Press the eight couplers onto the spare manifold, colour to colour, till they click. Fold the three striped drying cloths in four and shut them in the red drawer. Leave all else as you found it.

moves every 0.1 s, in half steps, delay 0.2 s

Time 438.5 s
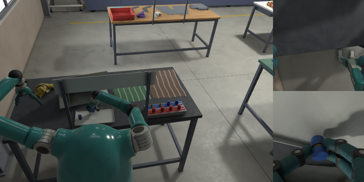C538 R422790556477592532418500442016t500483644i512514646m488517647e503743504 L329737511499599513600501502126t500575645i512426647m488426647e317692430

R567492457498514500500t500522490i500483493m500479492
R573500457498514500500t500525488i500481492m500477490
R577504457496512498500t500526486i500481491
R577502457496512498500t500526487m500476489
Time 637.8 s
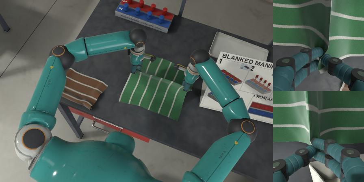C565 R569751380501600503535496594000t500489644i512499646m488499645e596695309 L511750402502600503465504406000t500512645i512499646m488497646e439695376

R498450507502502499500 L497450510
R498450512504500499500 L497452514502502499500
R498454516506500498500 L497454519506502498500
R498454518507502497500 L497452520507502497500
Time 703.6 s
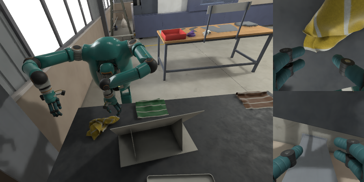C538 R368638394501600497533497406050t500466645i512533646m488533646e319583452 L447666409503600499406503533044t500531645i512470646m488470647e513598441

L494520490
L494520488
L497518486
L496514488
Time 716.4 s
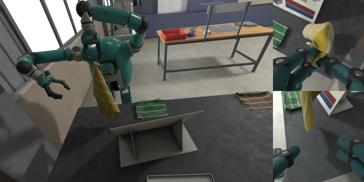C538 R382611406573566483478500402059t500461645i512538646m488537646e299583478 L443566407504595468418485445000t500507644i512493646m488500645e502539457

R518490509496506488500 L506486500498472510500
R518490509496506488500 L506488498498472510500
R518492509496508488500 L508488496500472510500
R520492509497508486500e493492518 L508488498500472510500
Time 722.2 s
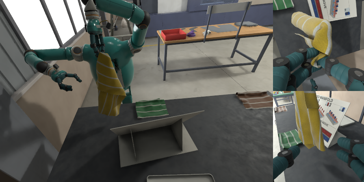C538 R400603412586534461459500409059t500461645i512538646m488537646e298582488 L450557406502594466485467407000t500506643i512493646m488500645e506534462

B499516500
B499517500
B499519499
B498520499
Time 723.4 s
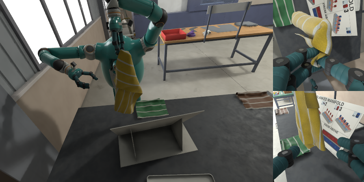C538 R426603415586534461459500409059t500461645i512538646m488537646e326582492 L477557409502594466485467407000t500506643i512493646m488500645e534534465

B497533500
B497534499
B497536499
B498537500
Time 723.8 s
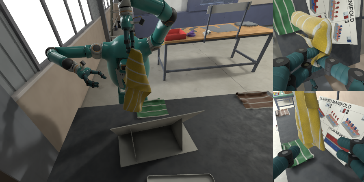C538 R440603417585534461459500409059t500461645i512538646m488537646e340582493 L491557410502594466485467407000t500506643i512493646m488500645e548534466

B498537500
B497538500
B497539499
B497539499
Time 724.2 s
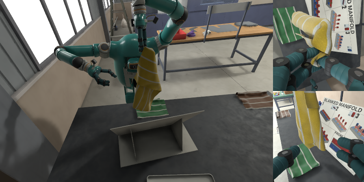C538 R456603418585534461458500409059t500461645i512538646m488537646e356582495 L507557411502594466485467407000t500506643i512493646m488500645e564534468

B497539500
B497540500
B497541499
B497541499
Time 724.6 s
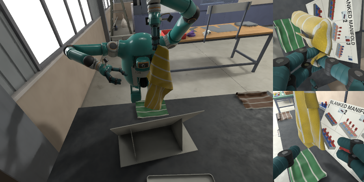C538 R473603420585534461458500409059t500461645i512538646m488537646e373582497 L524556413502594466485467407000t500506643i512493646m488500645e581534469

B497541500
B497541500
B497541499
B497540499
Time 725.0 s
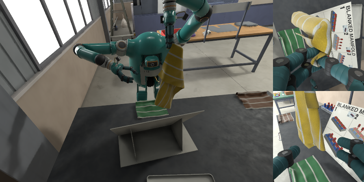C538 R491603422585534461458500409059t500461645i512538646m488537646e391582499 L541556415502594466485467407000t500506643i512493646m488500645e599534471

B497540500
B497540500
B497540499
B497539499
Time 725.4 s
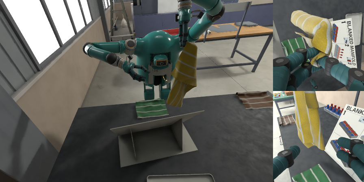C538 R508603424585534461458500409059t500461645i512538646m488537646e408582501 L559556417502594466485467407000t500506643i512493646m488500645e617534473

B497539500
B497538500
B497537500
B497536499
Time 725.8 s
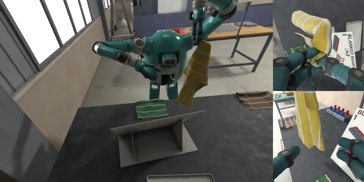C538 R525603426585534460458500409059t500461645i512538646m488537646e425582503 L575557419502594466484467407000t500506643i512493646m488500645e633534474

B497535499
B498534500
B498533500
B498532500
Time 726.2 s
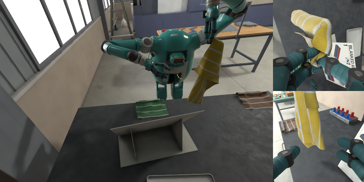C538 R540603427585534460458500409059t500461645i512538646m488537646e441582504 L591557420501594466484467407000t500506643i512493646m488500645e649534476

B497531499
B497530499
B498528500
B498527500
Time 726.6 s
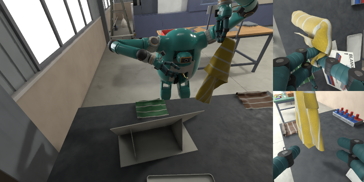C538 R554603428585534460458500409059t500461645i512538646m488537646e454582506 L605557421501594466484467407000t500506643i512493646m488500645e662534477

B498525500
B498523500
B499522500
B499520499
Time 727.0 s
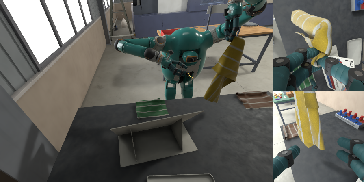C538 R565603430585534460458500409059t500461645i512538646m488537646e465582507 L616557422501594466484467407000t500506643i512493646m488500645e673534478

B499518499
B498517500
B499515500
B499513500
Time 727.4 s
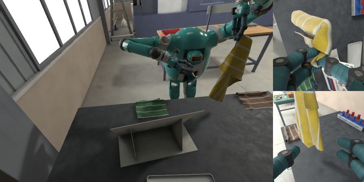C538 R574603430585534460457500409059t500461645i512538646m488537646e473582508 L624557423501594466484467407000t500506643i512493646m488500645e681534479

B499511500
B499510500
B500508500
B500505500
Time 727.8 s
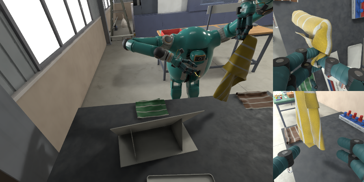C538 R579603431585534460458500409059t500461645i512538646m488537646e478582508 L630557424501594466484467407000t500506643i512493646m488500645e686534479

B500503500
hold
hold
hold
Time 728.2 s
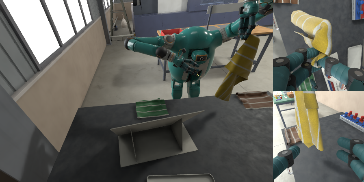C538 R581603431585534460457500409059t500461645i512538646m488537646e480582509 L632557424501594466484467407000t500506643i512493646m488500645e688534479

hold
hold
hold
hold
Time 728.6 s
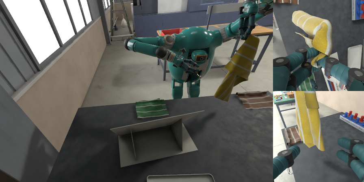C538 R581603431585534460458500409059t500461645i512538646m488537646e480582509 L632557424501594466484467407000t500506643i512493646m488500645e688534479

hold
hold
hold
hold
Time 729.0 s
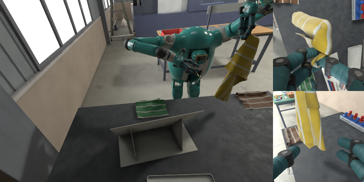C538 R581603431585534460458500409059t500461645i512538646m488537646e480582509 L632557424501594466484467407000t500506643i512493646m488500645e688534479

hold
hold
hold
hold
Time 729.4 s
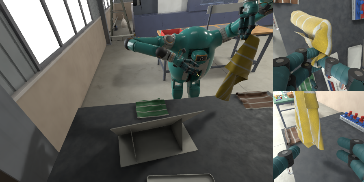C538 R581603431585534460458500409059t500461645i512538646m488537646e480582509 L632557424501594466484467407000t500506643i512493646m488500645e688534479

hold
hold
hold
hold
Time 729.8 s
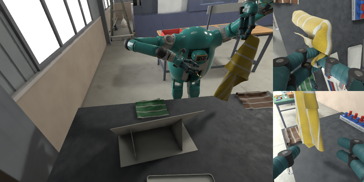C538 R581603431585534460458500409059t500461645i512538646m488537646e480582509 L632557424501594466484467407000t500506643i512493646m488500645e688534479

hold
R506492498
R512482496
R518472492498500498500
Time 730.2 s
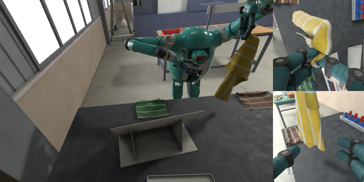C538 R581603431585534460457500409059t500461645i512538646m488537646e480582508 L632557424501594466484467407000t500506643i512493646m488500645e688534479

R522466490498500496500
R526464491
R526464493500498498500
R520470492
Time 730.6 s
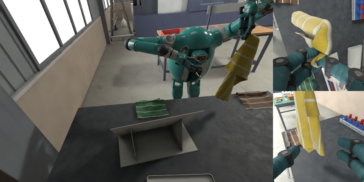C538 R586596429586532460458500409059t500461645i512538646m488537646e482581504 L632557424501594466484467407000t500506643i512493646m488500645e688534479

R514478494498500498500
R508488498
hold
hold
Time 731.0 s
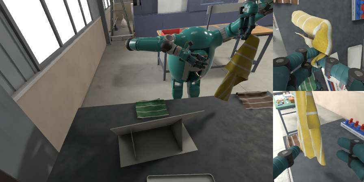C538 R590591428586531460458500409059t500461645i512538646m488537646e484580500 L632557424501594466484467407000t500506643i512493646m488500645e688534479

hold
hold
R500500498 L500500500500496502500
R502500498500500498500 L500500500500492504500
R504500496 L500500500500486504500
